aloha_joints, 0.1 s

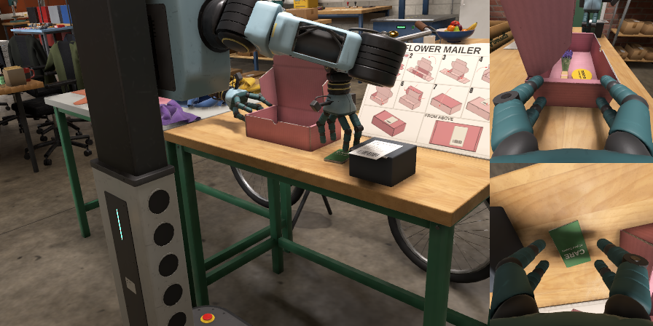R joints 55 63 -73 119 69 -84 -23, 392 -233 870, 0 0 -100, 20 98 0, 73, tips 18 -44 131, 19 45 131, -19 45 131, -19 -44 131. L joints 26 53 -46 86 133 -61 -7, 454 145 886, 5 -94 -33, -100 -5 0, 81, tips 20 49 131, 19 -48 131, -19 -48 132, -19 48 132. Torso joints 721. Base. Camera -612 -980 1282, 62 70 -35, 73 -68 -7
[0.447, 0.924, -0.808, 1.495, 2.319, -1.064, -0.122, 0.72, 0.020, 0.049, 0.131, 0.019, -0.048, 0.131, -0.019, -0.048, 0.132, -0.019, 0.048, 0.132, 0.952, 1.093, -1.277, 2.084, 1.200, -1.472, -0.398, 0.65, 0.018, -0.044, 0.131, 0.019, 0.045, 0.131, -0.019, 0.045, 0.131, -0.019, -0.044, 0.131, 0.721, 0.000, 0.000, 0.000]

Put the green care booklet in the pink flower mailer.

[0.449, 0.921, -0.814, 1.492, 2.309, -1.060, -0.120, 0.74, 0.019, 0.049, 0.131, 0.019, -0.049, 0.131, -0.019, -0.048, 0.132, -0.019, 0.048, 0.132, 0.973, 1.103, -1.288, 2.094, 1.217, -1.476, -0.735, 0.66, 0.018, -0.046, 0.131, 0.019, 0.045, 0.131, -0.019, 0.046, 0.131, -0.019, -0.046, 0.131, 0.721, 0.000, 0.000, 0.000]
